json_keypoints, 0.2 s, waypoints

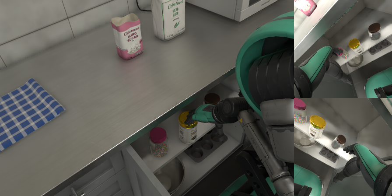R 266 -133 184, 0 0 -100, 100 0 0, 96, tips 15 -12 123, 21 106 124, 4 106 125, -13 107 122, -28 104 102. L 271 125 250, 0 0 -100, -100 0 0, 96, tips 15 12 123, 21 -106 124, 4 -106 125, -13 -107 122, -28 -104 102. Camera -90 577 944, 61 -39 -68, -61 -78 -10
{"right": {"points": [266.5, -133.0, 303.9, 208.4, -133.1, 183.9, 324.4, -132.9, 183.8], "thumb": [14.9, -12.0, 123.1], "index": [21.1, 105.6, 124.3], "middle": [3.9, 106.3, 125.3], "ring": [-12.6, 106.7, 121.6], "little": [-28.2, 104.3, 102.2]}, "left": {"points": [270.7, 124.7, 370.4, 212.7, 124.7, 250.4, 328.7, 124.8, 250.4], "thumb": [15.0, 12.0, 123.1], "index": [21.1, -105.7, 124.2], "middle": [4.0, -106.2, 125.3], "ring": [-12.6, -106.9, 121.5], "little": [-28.2, -104.4, 102.2]}}

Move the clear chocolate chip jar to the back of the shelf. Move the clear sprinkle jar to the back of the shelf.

{"right": {"points": [277.5, -134.7, 303.3, 219.1, -124.4, 183.9, 335.1, -126.3, 183.4]}, "left": {"points": [275.0, 139.0, 360.9, 217.6, 128.1, 241.1, 333.5, 133.3, 241.2]}}
